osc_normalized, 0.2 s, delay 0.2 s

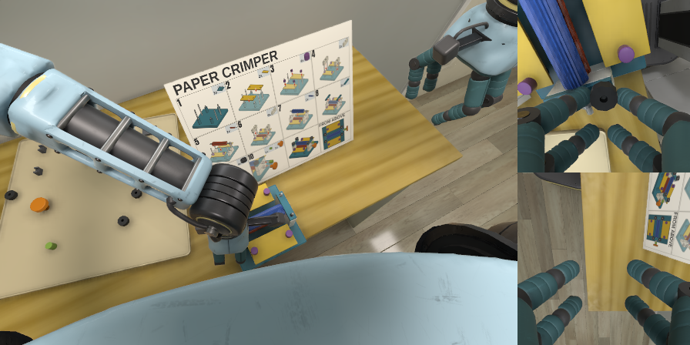R 323 -343 305, 0 0 -100, 97 24 0, 40, tips 19 -28 131, 19 28 131, -19 28 131, -19 -28 132. L 229 19 97, 1 8 -100, -99 11 0, 18, tips 18 17 131, 19 -18 131, -19 -12 130, -19 11 129. Base. Head -13 63. Camera 114 -16 601, 44 -10 -89, -22 -98 0

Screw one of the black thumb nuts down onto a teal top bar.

[0.000, 0.000, 0.000, 0.000, 0.000, 0.000, 0.29, 0.000, 0.000, 0.000, 0.000, 0.000, 0.000, 0.000, 0.000, 0.000, 0.000, 0.000, 0.000, 0.004, 0.000, 0.001, 0.000, 0.001, -0.010, 0.95, 0.000, -0.009, -0.003, 0.000, 0.014, -0.009, 0.000, 0.019, -0.008, 0.000, -0.017, -0.005, 0.000, 0.000, 0.000, 0.000, 0.000]
